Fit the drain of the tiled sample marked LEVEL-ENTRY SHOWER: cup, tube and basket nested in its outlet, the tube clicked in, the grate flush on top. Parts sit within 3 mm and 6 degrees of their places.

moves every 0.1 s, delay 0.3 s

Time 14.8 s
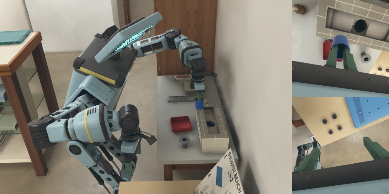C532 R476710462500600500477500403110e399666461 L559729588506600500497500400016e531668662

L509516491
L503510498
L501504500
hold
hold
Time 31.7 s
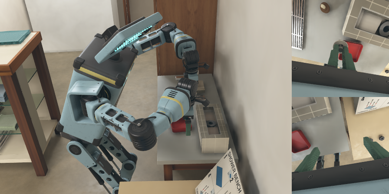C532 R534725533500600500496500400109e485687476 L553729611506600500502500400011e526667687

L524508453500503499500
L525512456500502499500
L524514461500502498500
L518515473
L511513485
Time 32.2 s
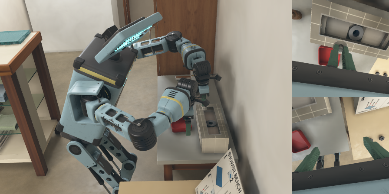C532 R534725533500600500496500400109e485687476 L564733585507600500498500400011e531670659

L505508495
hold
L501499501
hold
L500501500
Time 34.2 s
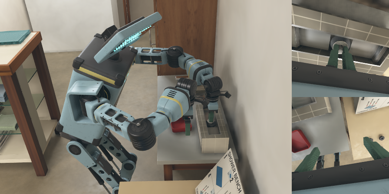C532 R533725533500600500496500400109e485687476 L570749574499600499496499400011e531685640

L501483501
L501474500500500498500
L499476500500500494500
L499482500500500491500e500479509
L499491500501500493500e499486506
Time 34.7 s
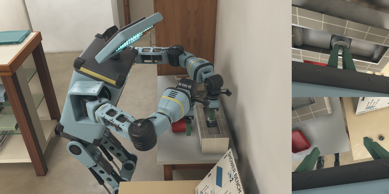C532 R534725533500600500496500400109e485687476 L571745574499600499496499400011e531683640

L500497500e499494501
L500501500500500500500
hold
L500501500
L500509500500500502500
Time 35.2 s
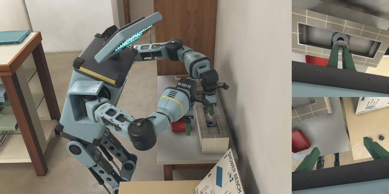C532 R534725533500600500496500400109e485687476 L570739574509600500496500400011e531676643

L501517500500500503500
L501519499499500503500
L500516499
L499511500
L499508500501500501500
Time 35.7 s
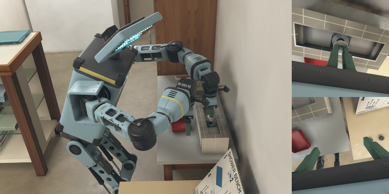C532 R534725533500600500496500400109e485687476 L570743574506600499496500400011e531678642

L500509500501500503500
L501512500500500506500
L502513501500500506500
L501511500500500504500
L500506500
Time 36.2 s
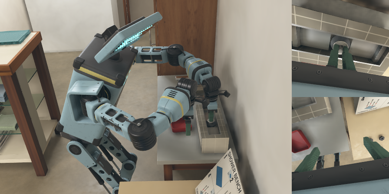C532 R534725533500600500496500400109e485687476 L570749574502600500496500400011e531683641

hold
hold
L500500500500500500515
hold
hold
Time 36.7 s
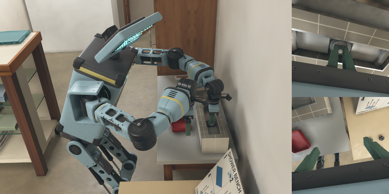C532 R534725533500600500496500400109e485687476 L571753574497600500496499400011e530687638

hold
L500499500
L500492500
L500484501
L498476508
L495472517500500500540
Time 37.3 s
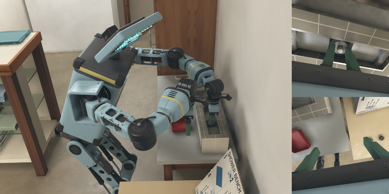C532 R534725533500600500496500400109e485687476 L571753574497600500496499400026e530687638

L491477532500500500540
L487486544500500500540
L485494551500500500531
L485497552
L485501551e492493554
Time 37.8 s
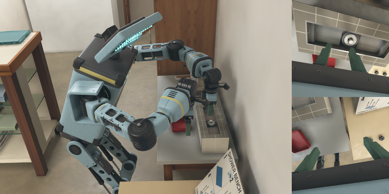C532 R534725533500600500496500400109e485687476 L568741584497600500496500400052e532679649

L485503551500500500500
L484506551
L485507551
L485509551501500500500
L485510550
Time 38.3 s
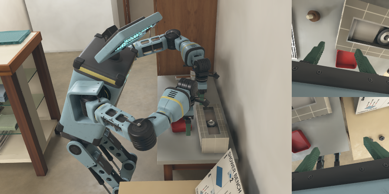C532 R534725533500600500496500400109e485687476 L561740612498600499496499400075e530675679

L485512550e475503543
L485514549500500500500
L486517548
L486521546
L488526542
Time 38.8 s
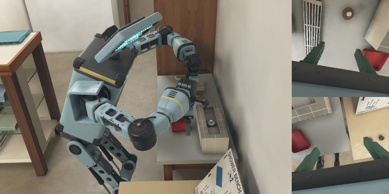C532 R534725533500600500496500400109e485687476 L554746640499600499496499400075e520677705

L490529535501501499500
L493526523
L497520511
L499511503
hold
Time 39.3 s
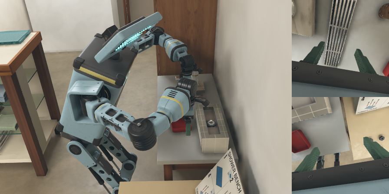C532 R534725533500600500496500400109e485687476 L548759662500600500495500400075e506684722

L500500500
hold
L500501500
L500505500
L501510501e503500497
L501515501500499500500
L501517501
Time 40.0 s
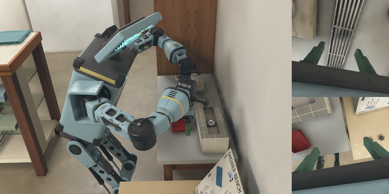C532 R534725533500600500496500400109e485687476 L548763663500600500495500400075e505686724

L500515501
L500509500
L500504500
hold
hold
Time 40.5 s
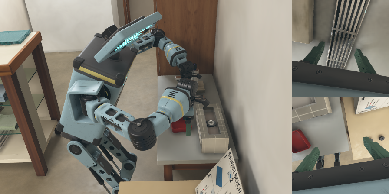C532 R534725533500600500496500400109e485687476 L548770664500600500496500400075e506688723

L500500500500500500460
L500500500500500500460
L500500500500500500460
L500500500500500500460
L500500500500500500490
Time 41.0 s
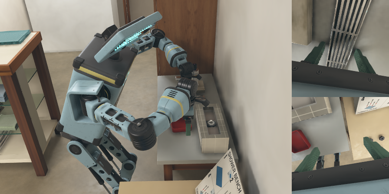C532 R534725533500600500496500400109e485686476 L548771664500600500496500400066e506688722

L500500500500500500490
L500500500500500500490
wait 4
L500492499
L500482498500499500500
L503469492500494500500
L505463485500489499500
L507464477500485499500e511485490
L508470472500482499500e517485483
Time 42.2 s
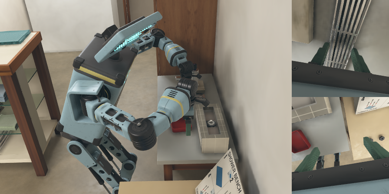C532 R534725533500600500496500400109e485686476 L548768664500600500497500400056e506687723

L509475468500481499500e519487480
L510479465499481499500e520489477
L511484464499481499500e521491474
L511486463499482498500e521491471
L512487462499482498500
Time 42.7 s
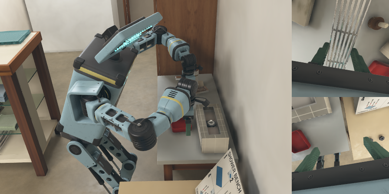C532 R534725533500600500496500400109e485687476 L551751651502600500525500403056e512680716

L511489462499481499500
L511492462499481499500
L511493461499481498500
L511494461499482499500
L511494461499482499500e514494461
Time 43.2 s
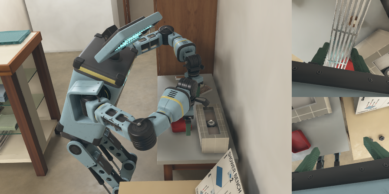C532 R534725533500600500496500400109e485687476 L557744631503600500558498418056e522676700

L511495461499481499500
L512496461499481498500
L511498461499482498500
L511498461499482498500
L511499461498481499500
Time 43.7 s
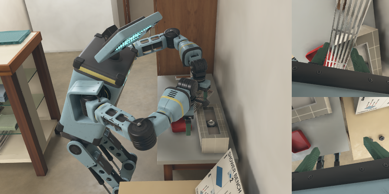C532 R534725533500600500496500400109e485687476 L562741609505600500583496444056e530674680

L512501461498481499500
L512503461499482498500
L511504463499483498500
L508506471499487498500
L506507480499493499500
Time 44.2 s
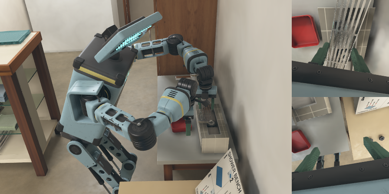C532 R534725533500600500496500400109e485687476 L567741588507600500597493477056e532676658

L504504491499497499500
hold
L500499501
hold
L499500500
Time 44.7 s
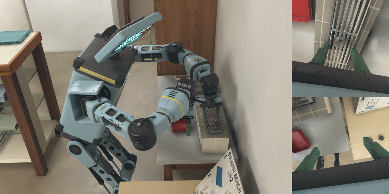C532 R534725533500600500496500400109e485687476 L571744574509600500600491497056e531680642

L499501499499500500500
L499503499
L499504501499500501500
L498504502
L498503501500500502500
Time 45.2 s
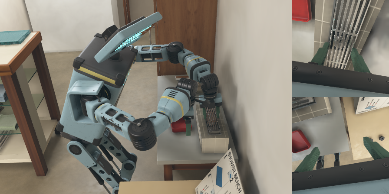C532 R534725533500600500496500400109e485687476 L571745574509600499600491497056e531680643

L499504500501500503500
L500505500501500505500
L501503500501500506500
L500501499501500504500
hold
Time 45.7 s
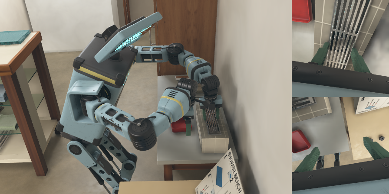C532 R534725533500600500496500400109e485687476 L570748574505600499600495497056e531682643

L500499500
hold
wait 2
L500500500500500500510
hold
hold
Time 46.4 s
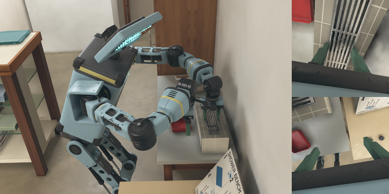C532 R534725533500600500496500400109e485687476 L571748574500600500600500497056e530684640

hold
L500497500
L500491500
L495482503
L487474508
L480470514500500500540e502475526
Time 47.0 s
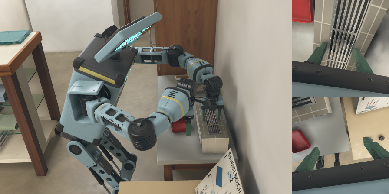C532 R534725533500600500496500400109e485687476 L571748574500600500600500497066e530683640

L474471518500500501540e500474532
L469473521500500501538
L467473522
L467476522
L468478521
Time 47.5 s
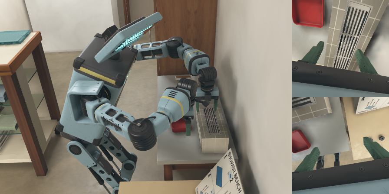C532 R534725533500600500496500400109e485687476 L563735580500600500600500497087e531673650

L474483518
L482488512
L490493506
L496497503
L499500501
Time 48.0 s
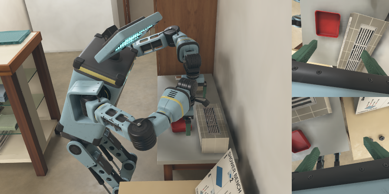C532 R534725533500600500496500400109e485687476 L547723591501600500600499497110e530664667

L500501500500500500500
hold
hold
hold
hold
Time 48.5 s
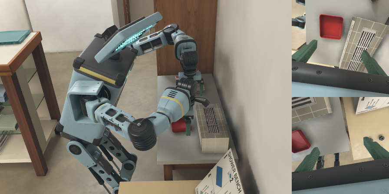C532 R534725533500600500496500400109e485687476 L544721593500600500600500497110e529663669

hold
hold
hold
hold
hold
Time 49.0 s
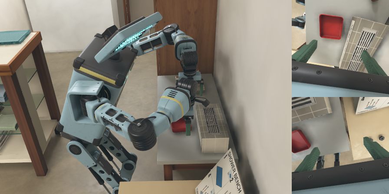C532 R534725533500600500496500400109e485687476 L544721593500600500600500497110e529663669

done
